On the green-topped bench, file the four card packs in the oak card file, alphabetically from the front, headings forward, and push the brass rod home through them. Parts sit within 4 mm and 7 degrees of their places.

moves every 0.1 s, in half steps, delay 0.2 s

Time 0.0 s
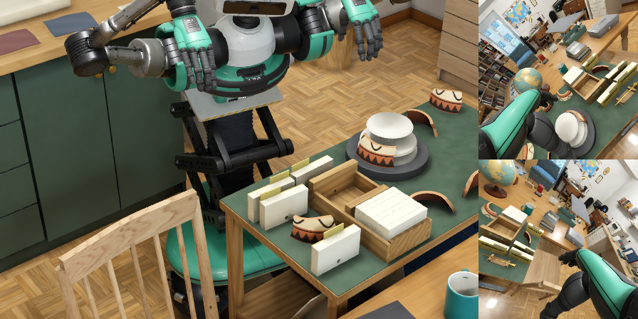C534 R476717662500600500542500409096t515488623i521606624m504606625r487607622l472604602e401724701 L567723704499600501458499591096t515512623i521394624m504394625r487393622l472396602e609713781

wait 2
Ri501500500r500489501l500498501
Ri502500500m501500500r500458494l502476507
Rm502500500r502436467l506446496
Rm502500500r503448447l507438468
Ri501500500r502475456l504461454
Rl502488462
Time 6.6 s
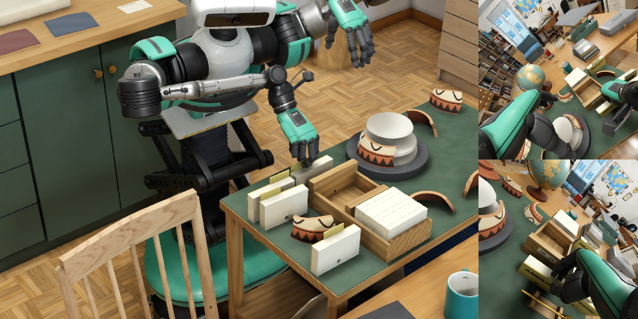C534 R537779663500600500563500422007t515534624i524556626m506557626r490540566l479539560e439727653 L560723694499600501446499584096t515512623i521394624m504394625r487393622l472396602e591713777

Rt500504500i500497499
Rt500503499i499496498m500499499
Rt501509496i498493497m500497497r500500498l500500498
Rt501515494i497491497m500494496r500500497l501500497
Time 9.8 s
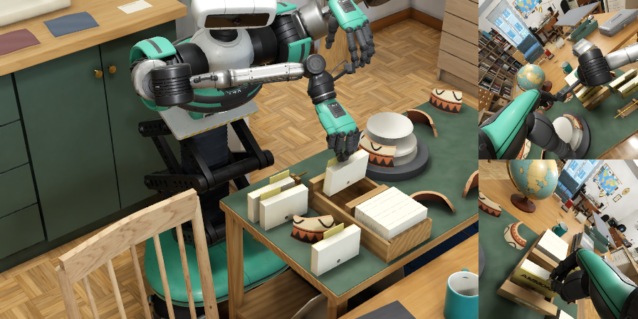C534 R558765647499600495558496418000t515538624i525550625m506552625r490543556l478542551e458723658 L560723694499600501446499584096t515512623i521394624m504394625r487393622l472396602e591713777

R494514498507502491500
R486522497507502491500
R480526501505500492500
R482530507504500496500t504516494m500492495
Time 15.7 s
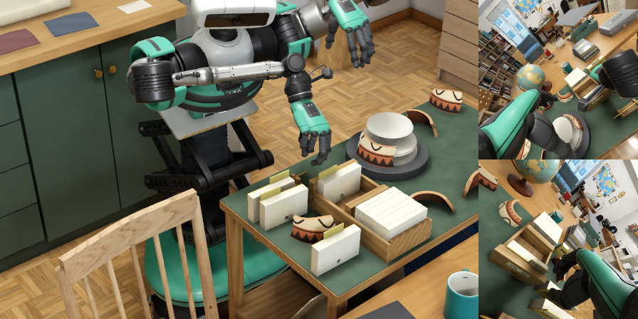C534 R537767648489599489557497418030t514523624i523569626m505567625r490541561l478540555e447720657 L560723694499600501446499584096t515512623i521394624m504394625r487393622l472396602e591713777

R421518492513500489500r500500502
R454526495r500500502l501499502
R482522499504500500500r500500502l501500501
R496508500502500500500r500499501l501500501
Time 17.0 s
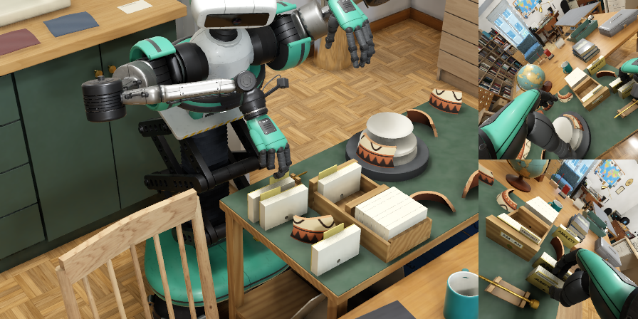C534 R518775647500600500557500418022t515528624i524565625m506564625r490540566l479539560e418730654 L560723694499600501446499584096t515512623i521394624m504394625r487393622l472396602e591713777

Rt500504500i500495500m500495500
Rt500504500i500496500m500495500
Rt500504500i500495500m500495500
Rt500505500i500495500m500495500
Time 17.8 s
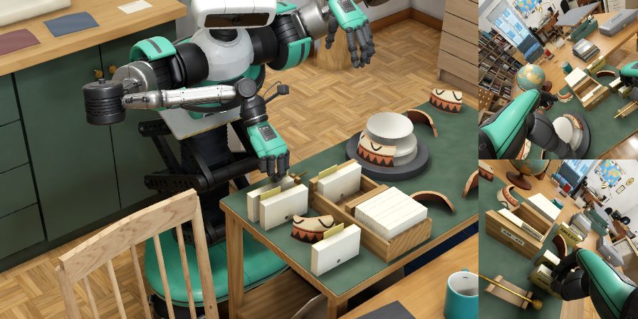C534 R518779646500600500557500418002t515538625i524554625m506554626r490540566l479539560e418732654 L560723694499600501446499584096t515512623i521394624m504394625r487393622l472396602e591713777

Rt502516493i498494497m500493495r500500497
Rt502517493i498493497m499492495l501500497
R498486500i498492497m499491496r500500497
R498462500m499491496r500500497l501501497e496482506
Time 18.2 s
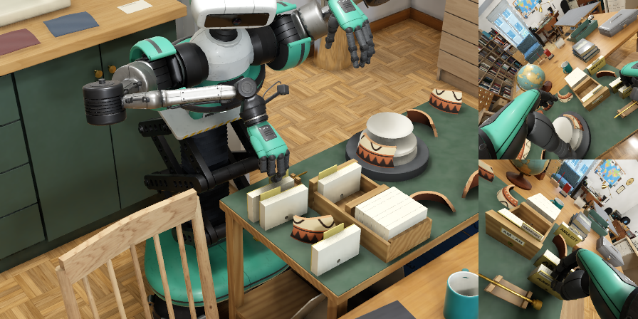C534 R518779646500600500557500418000t515540624i524553625m506553625r490540565l479539558e418732654 L560723694499600501446499584096t515512623i521394624m504394625r487393622l472396602e591713777

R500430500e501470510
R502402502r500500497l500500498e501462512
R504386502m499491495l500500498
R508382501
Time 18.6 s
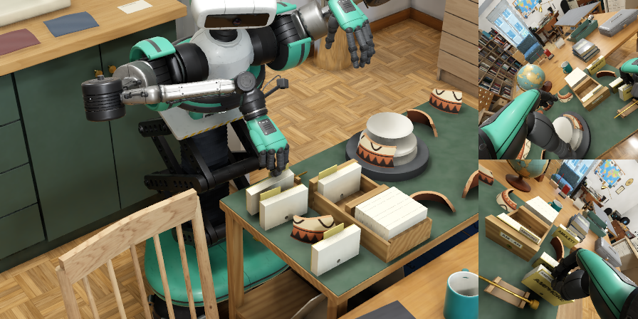C534 R518773646500600500557500418000t515540624i523553625m506553626r490540561l479540555e418729655 L560723694499600501446499584096t515512623i521394624m504394625r487393622l472396602e591713777

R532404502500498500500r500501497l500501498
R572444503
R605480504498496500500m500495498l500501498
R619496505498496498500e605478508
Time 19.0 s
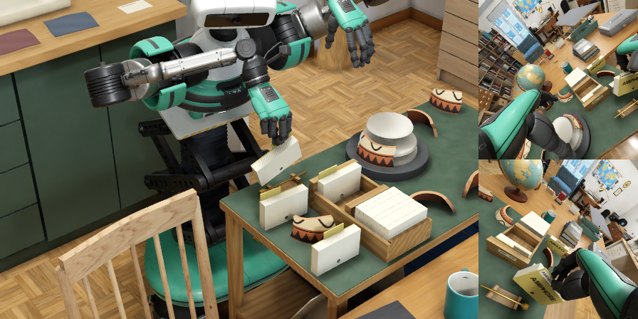C534 R520751646500600500558500418000t516541624i523553625m506550624r490540559l479540553e422721657 L560723694499600501446499584096t515512623i521394624m504394625r487393622l472396602e591713777

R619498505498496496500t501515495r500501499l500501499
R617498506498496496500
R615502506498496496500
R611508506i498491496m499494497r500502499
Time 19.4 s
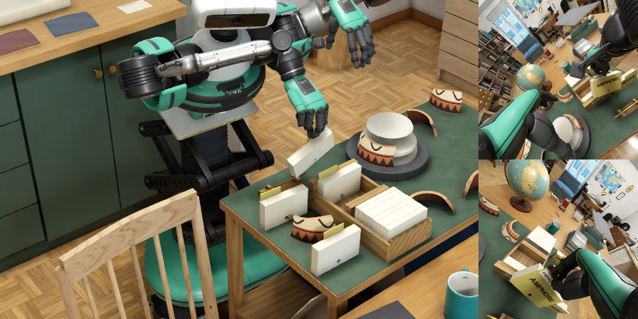C534 R543748647500600500560499420000t516541624i524554625m506551624r490541557l478541551e443717658 L560723694499600501446499584096t515512623i521394624m504394625r487393622l472396602e591713777

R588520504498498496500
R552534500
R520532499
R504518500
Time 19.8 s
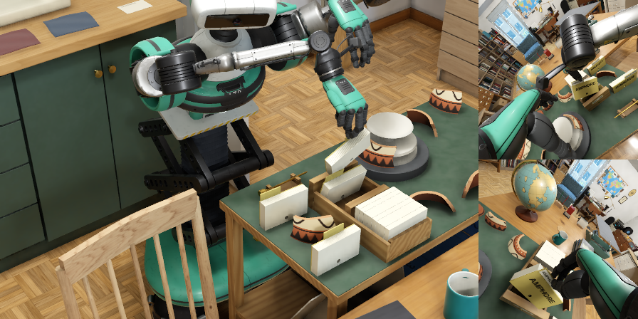C534 R564750648501600499562499421000t515541624i524554625m506551625r490543556l478542551e463718663 L560723694499600501446499584096t515512623i521394624m504394625r487393622l472396602e591713777

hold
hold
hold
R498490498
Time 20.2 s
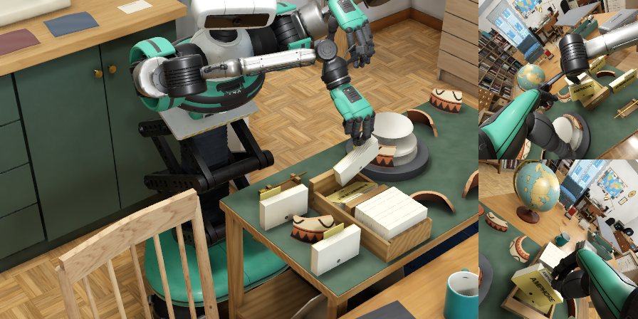C534 R567754648502600498562497421000t515541624i524554625m505551625r490543556l478542551e465719663 L560723694499600501446499584096t515512623i521394624m504394625r487393622l472396602e591713777

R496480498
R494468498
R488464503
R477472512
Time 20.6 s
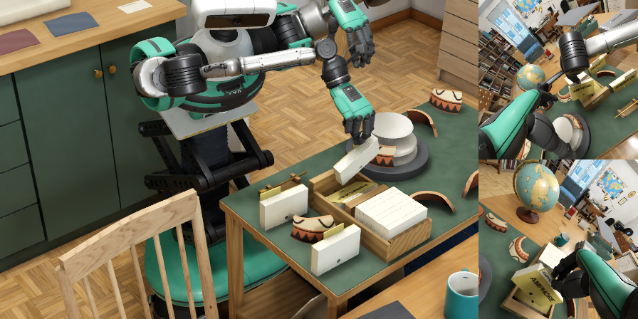C534 R567753648503600498562497421000t515541624i524554625m505551625r490543556l478542551e465719663 L560723694499600501446499584096t515512623i521394624m504394625r487393622l472396602e591713777

R461486521
R454496527t500515494i498490496
R452496528
R454498527e457488493
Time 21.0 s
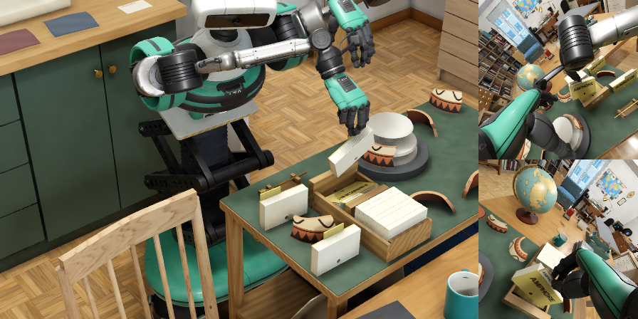C534 R562748650503600498562497421000t515541624i524554625m505551625r490543556l478542551e461717663 L560723694499600501446499584096t515512623i521394624m504394625r487393622l472396602e591713777

R454498527
R452498528
R454502527
R465514521
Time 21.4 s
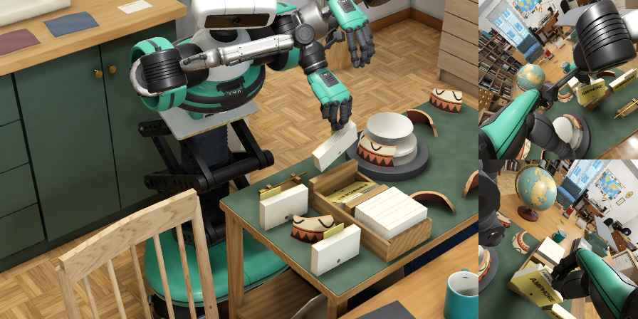C534 R553748655503600498562497421000t515541624i524553625m505551625r490543556l478542551e452715661 L560723694499600501446499584096t515512623i521394624m504394625r487393622l472396602e591713777

R479528514
R490540505
R498542502
R500542500
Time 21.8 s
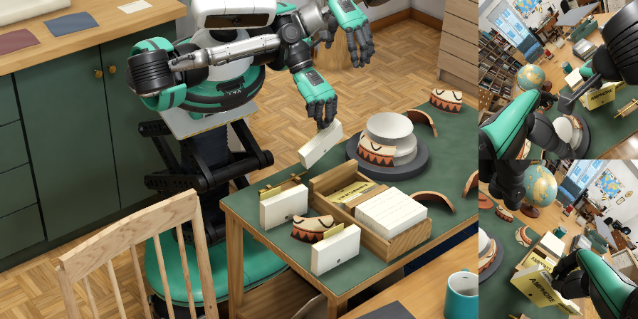C534 R546751660503600498562497421000t515541624i524553625m505551625r490543556l478542551e446715659 L560723694499600501446499584096t515512623i521394624m504394625r487393622l472396602e591713777

R500542500
R498542500
R500540502
R500536502
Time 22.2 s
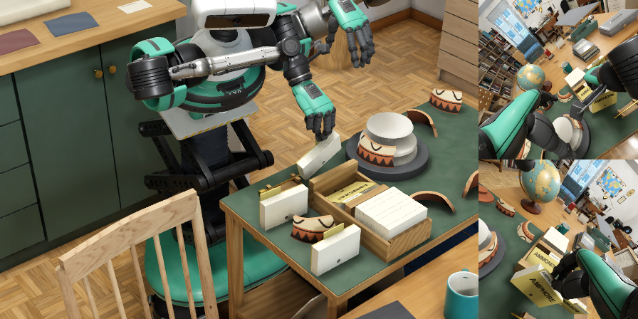C534 R546760660503600498562497421000t515541624i524553625m505551625r490543556l478542551e446718657 L560723694499600501446499584096t515512623i521394624m504394625r487393622l472396602e591713777

R500528500
R498514500
R498504500
hold
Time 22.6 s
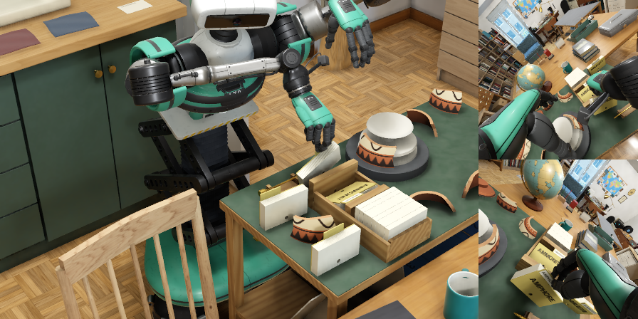C534 R546767660502600498562497421000t515541624i524553625m505551625r490543556l478542551e446721656 L560723694499600501446499584096t515512623i521394624m504394625r487393622l472396602e591713777

Ri497490496m500495498
hold
R500504502
R500512502
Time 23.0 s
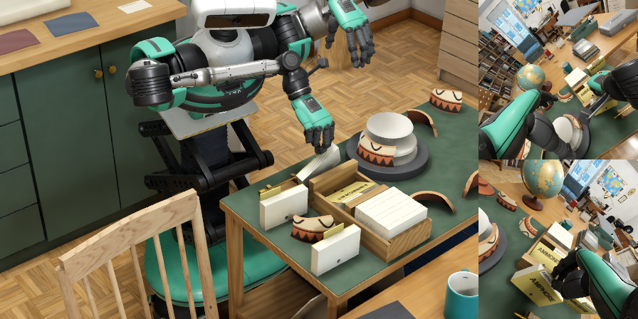C534 R546768660503600498562497421000t515541624i524553625m505551625r490543556l478542551e446721656 L560723694499600501446499584096t515512623i521394624m504394625r487393622l472396602e591713777

R503516508494500502500
R505512516486500505500e519484511
R508508524480502505500
R508508527478502506500
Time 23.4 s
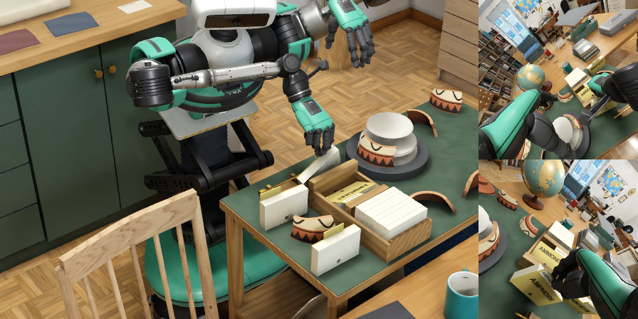C534 R546770660502600497562497421000t515541624i523553625m506551625r490543556l478542551e446722656 L560723694499600501446499584096t515512623i521394624m504394625r487393622l472396602e591713777

R508510527476502508500
R508512527476502508500
R508512529474502508500
R508514529474502508500
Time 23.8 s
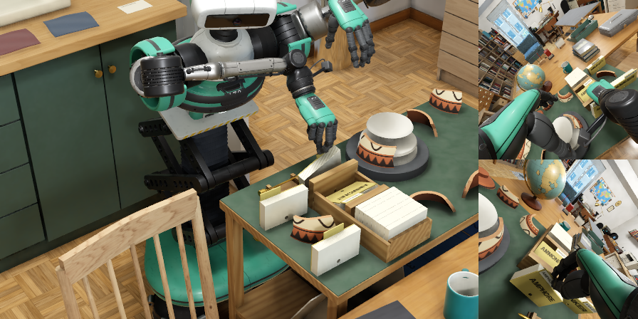C534 R547772665498598483561488422000t515541624i523553625m506551625r490543556l478542551e454717660 L560723694499600501446499584096t515512623i521394624m504394625r487393622l472396602e591713777

R510516529474502508500
R510516525474502508500
R508514526476502508500
R506514522478502508500
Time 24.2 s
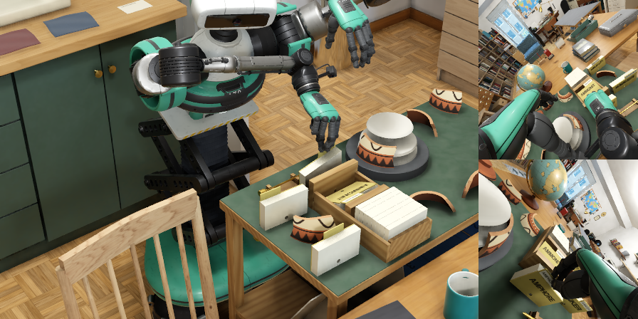C534 R549774670492594466561478424000t515541624i523553625m506551625r490543556l478542551e464714665 L560723694499600501446499584096t515512623i521394624m504394625r487393622l472396602e591713777

R505514520482502505500
R505512516484502505500
R505508510490500503500
hold
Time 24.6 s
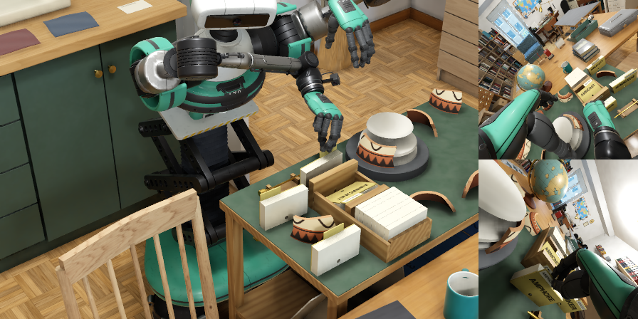C534 R550777674486587452562470427000t515541624i523553625m506551625r490543556l478542551e473713672 L560723694499600501446499584096t515512623i521394624m504394625r487393622l472396602e591713777

R500500502
R498500502500500500500
hold
Rt500511496i498492497m500496499 L502500504
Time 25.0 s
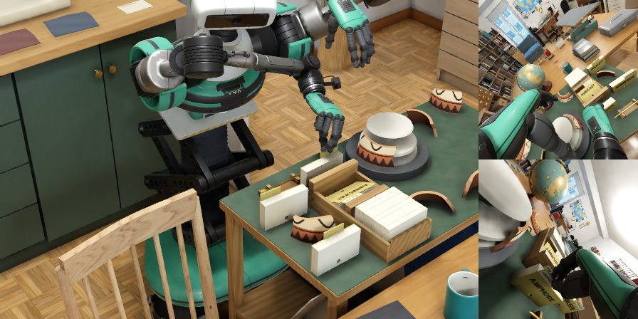C534 R551778675485584448562467429000t515541624i523553625m506551625r490543556l478542551e476713674 L560723694499600501446499584096t515512623i521394624m504394625r487393622l472396602e591713777

Rt500504499i499497499m500499500 L513500517500502500500
Rt500499500i500501500m500501500 L529500536500504500500
Rt500499500i500501500m500502500 L548500559500506500500
Rt500498500i500502500m500503500 L561498574500506500500
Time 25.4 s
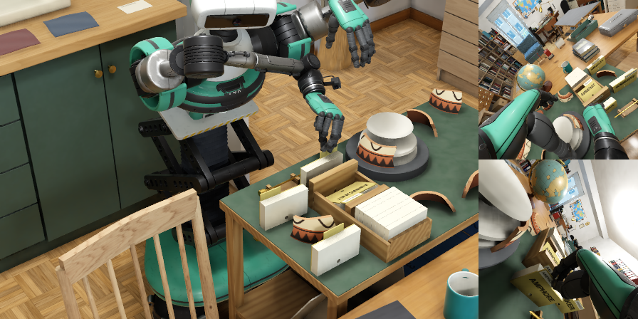C534 R551778675485584448562467429000t515541624i523554626m506551625r490543556l478542551e476713674 L561723695499600501446499584096t515512623i521394624m504394625r487393622l472396602e592714778

R500498500t500498500i500502500m500503500 L564500580500508500500e514544577
R500494500t500494500i500506500m500508501r500499501l500499501 L562500576500508500500
R500476498t500489500i500510500m500514500r500499502 L548500561502506500500
R500460494502504498500t500484500i500513500m500516500r500498506l501498505 L533500542502504500500
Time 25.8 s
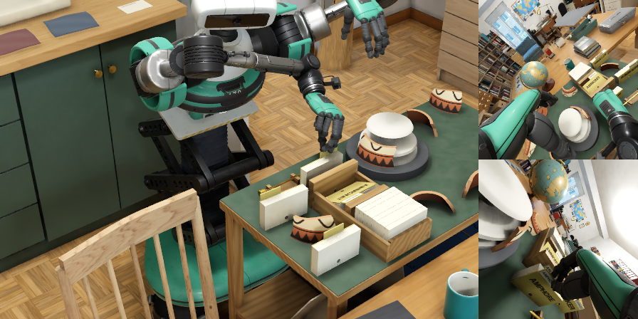C534 R551778675485584448562467429002t515539624i523556626m506553625r490543556l478542551e476713674 L572723708499600500450499587096t515512623i521394624m504394625r487393622l472396602e596722791

R501460480507512491500t500482500i500516500m500517500r500499504l500499504 L516498521
R501474464513522487500t500481500i500518500m500518500r500498507l500500504
R503484454517526483500t500481500i500519500m501518500l500499504 L500498500
R502486450517528481500m501514500r500499504l501499504
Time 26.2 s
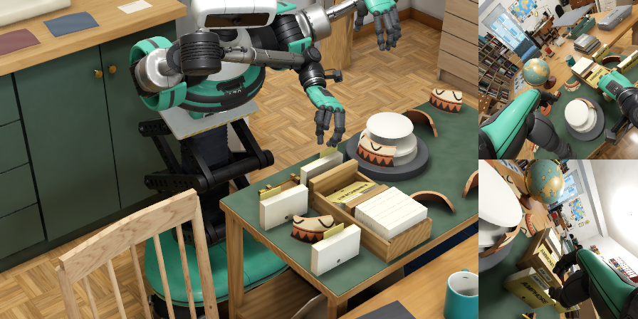C534 R551772673485586450559467426032t515523624i523570626m506570625r490541560l478540555e473711673 L580723718499600501453499588096t515512623i521394624m504394625r487393622l472396602e596728799

R502486450517530481500
R500486450517530481500m500503500
R501488452517530481500
R503488454517530481500
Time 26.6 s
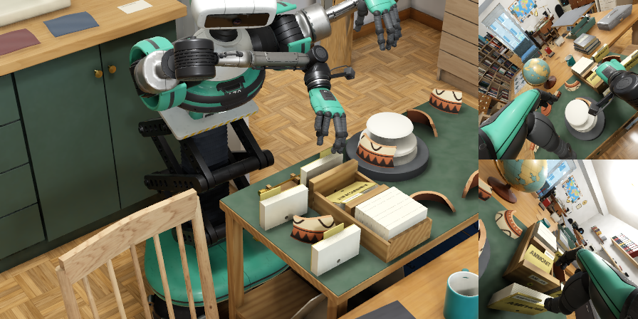C534 R552769664488592464539470413069t515505624i523588626m507589625r490540565l479539559e470713670 L580723717499600501453499588096t515512623i521394624m504394625r487393622l472396602e596728799

R505492458515530481500r500500501
R507496461511532481500
R510502465505534484500
R512506471503534484500
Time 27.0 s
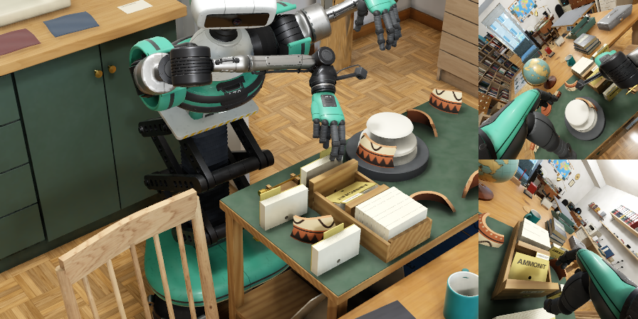C534 R552768655495597476516478404070t515504624i523589626m506589625r490540566l479539559e469716667 L580723717499600501453499588096t515512623i521394624m504394625r487393622l472396602e596728799

R514508473503536484500
R514508473503536484500
R514510473501536486500
R512508473501536486500
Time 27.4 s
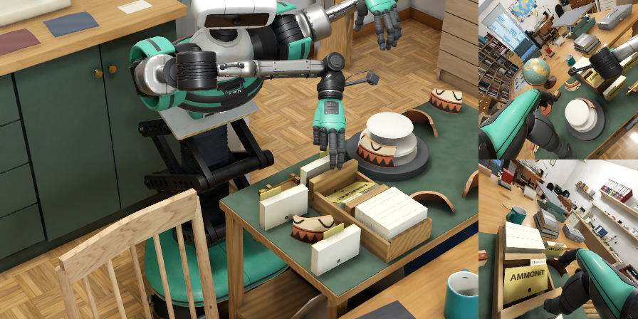C534 R555768649501598480490481402070t515504624i523589626m506589625r490540566l479539560e472719667 L580723717499600501453499588096t515512623i521394624m504394625r487393622l472396602e596728799

R512508475501536484500
R514508475501534484500
R514508475501534484500e529528508
R514508475501536484500e529540508
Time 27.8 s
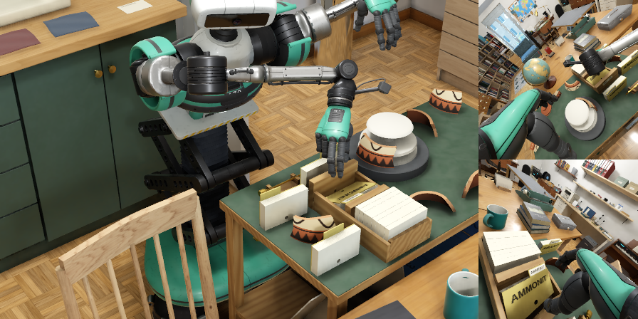C534 R558770643507598481463484408070t515504624i523589626m506589625r490540566l479539560e478723669 L580723717499600501453499588096t515512623i521394624m504394625r487393622l472396602e596728799

R514510473501536484500e531542510
R512510473503536484500e535540514
R512508475503534486500
R512508477501532486500
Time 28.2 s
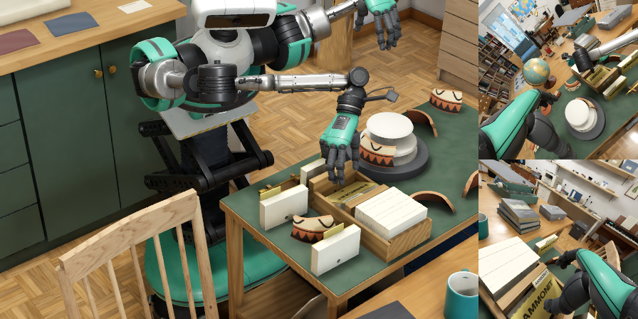C534 R561772638513597479441491420070t515504624i523589626m506589625r490540566l479539560e485730671 L580723717499600501453499588096t515512623i521394624m504394625r487393622l472396602e596728799

R511506481499524488500
R507504487499518492500
hold
hold
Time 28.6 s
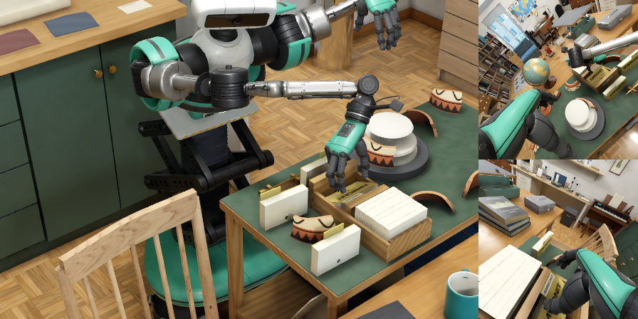C534 R563774633517596478424498435070t515504624i523589626m506589625r490540566l479539560e491735676 L580723717499600501453499588096t515512623i521394624m504394625r487393622l472396602e596728799

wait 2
Ri500501500
R500500500t500498500i499503500m499495499
Rt500493500i497508500m499478491
Rt500488500i494511500m499458469
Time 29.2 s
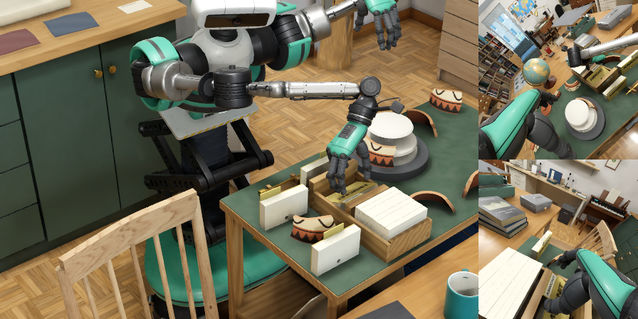C534 R564774632518596477422499438070t515504624i523589626m506589625r490540566l479539560e492736677 L580723717499600501453499588096t515512623i521394624m504394625r487393622l472396602e596728799

Rt501486499i494511499m500461455
Ri495509498m501478460
Rt500495499
hold
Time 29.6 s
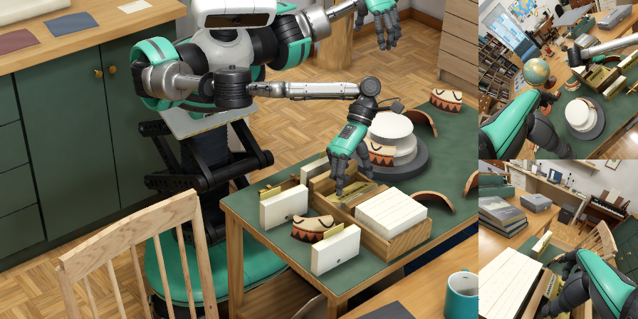C534 R564774632518596477422499438068t515493624i518601626m505549597r490540566l479539560e492736677 L580723717499600501453499588096t515512623i521394624m504394625r487393622l472396602e596728799

Rm500500498
Rt500503501i499497501
R500504500t500509501i499492501
R500508498t500513501i500488501
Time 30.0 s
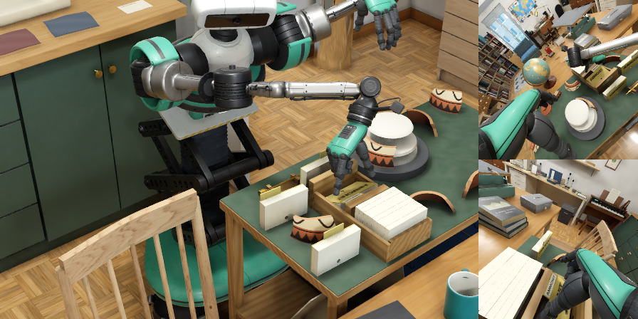C534 R564774632518596477422499438072t515488623i516604624m506544575r490540566l479539560e492736677 L580723717499600501453499588096t515512623i521394624m504394625r487393622l472396602e596728799

R500514498t500512500i500489500
R498518496500500498500t500503500i500498500r500500499
R498520496t500508501i500492501m500500498r500501498l500500498
R498518496t500504500i500499500m500499500r499500500l500500501
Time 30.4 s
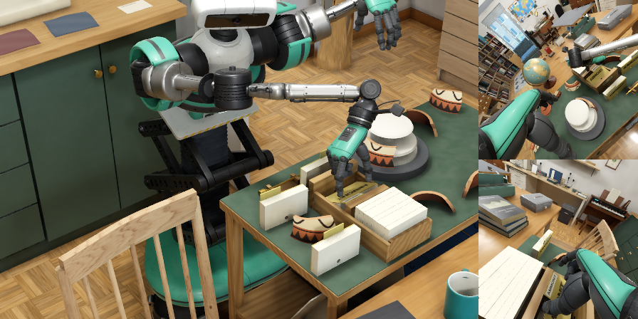C534 R564776632518596477422500438051t515501624i515591625m506544574r490540566l479539560e492737677 L580723717499600501453499588096t515512623i521394624m504394625r487393622l472396602e596728799

R500514498t500509500i500494500m500500499r499500500l500500499
R500512498t500510500i500493500m500500497r500500497l500501498
R500512500t500498500i500501500m500500501r500500501l501500500
R500512500r500500501l500500501
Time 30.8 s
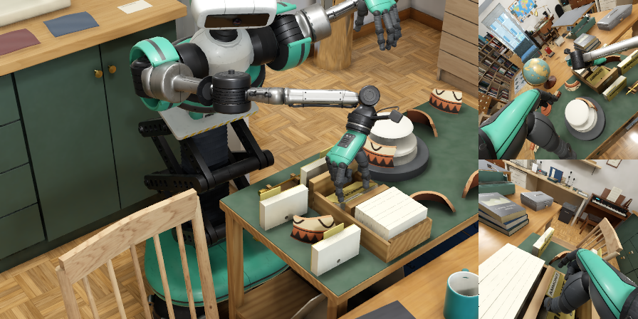C534 R564780631518595477422500438043t515508625i515587626m506543574r490540566l479539559e492738675 L580723717499600501453499588096t515512623i521394624m504394625r487393622l472396602e596728799

R500512500m500500502
R500510500l500500501
R498510500
R498508500
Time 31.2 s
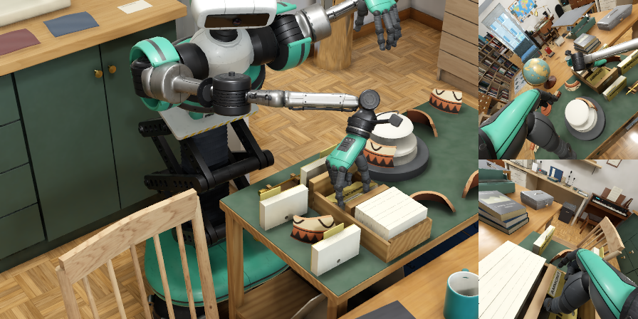C534 R564783631518596477422500438046t515505625i515589626m506543574r490540566l478539559e492739675 L580723717499600501453499588096t515512623i521394624m504394625r487393622l472396602e596728799

R498508500
hold
R500502500
hold
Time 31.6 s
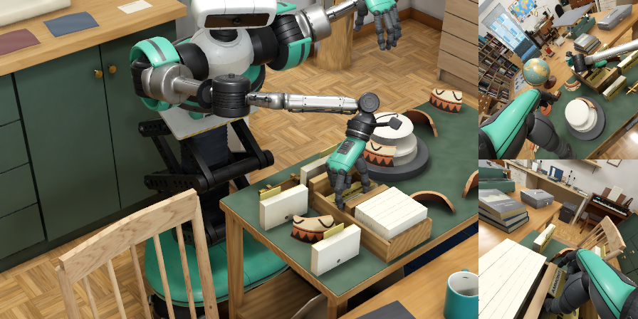C534 R564784631519595477422500438047t515505625i515589626m506544574r490540566l479539560e491740675 L580723717499600501453499588096t515512623i521394624m504394625r487393622l472396602e596728799

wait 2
R498500500t500505500i500497500
R498502500t500510500i500491500
Rt500506500i500496500
R498500500t500503500i500497500l500500499
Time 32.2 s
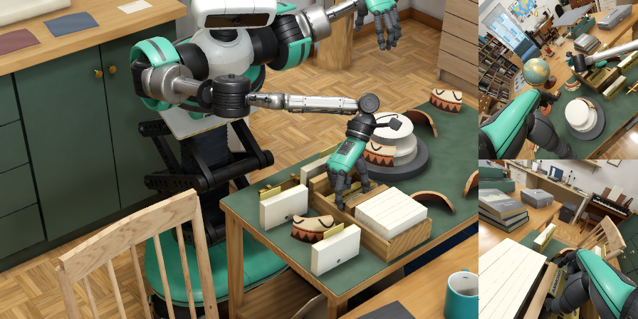C534 R564785631519595477422500438044t515507625i515587626m506544574r490540566l479539560e491740674 L580723717499600501453499588096t515512623i521394624m504394625r487393622l472396602e596728799

Rt500507499i500494499m500500497r500500497l500500497
Rt500510499i501490499l501500497
Rt500510499m500500497r500500497
Rt501513499i501489499m500500497r500500497l501501497
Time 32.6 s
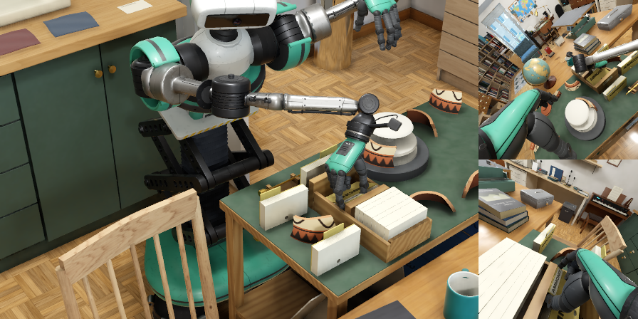C534 R563785631519596477422500438035t515512624i515581625m506544573r490540564l478539558e491741674 L580723717499600501453499588096t515512623i521394624m504394625r487393622l472396602e596728799

Ri501489499m500500497
Rt501513499m500500497r500500497
R496492504m500500497r500501497l500500498
R494488506m500500497l500500498
